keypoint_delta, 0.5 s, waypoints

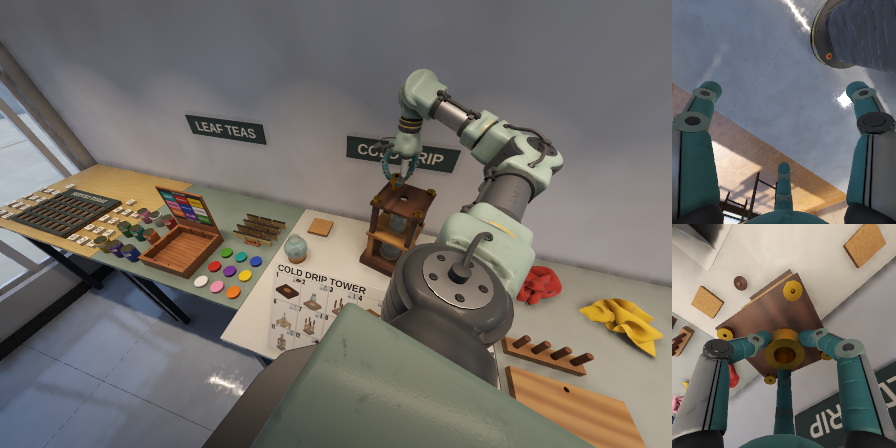R 193 375 604, -1 100 0, 9 0 100, 36, tips 0 -25 147, 23 14 146, -23 14 147. L -356 325 -495, 0 100 0, 55 0 84, 142, tips 0 82 147, 71 -41 147, -71 -41 147. Base. Head -57 43. Camera 776, 0 69 73, 100 0 0

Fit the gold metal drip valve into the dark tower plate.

R538527506504500517498499488t500511496i488493495m515491494 L499500500501501501501501500
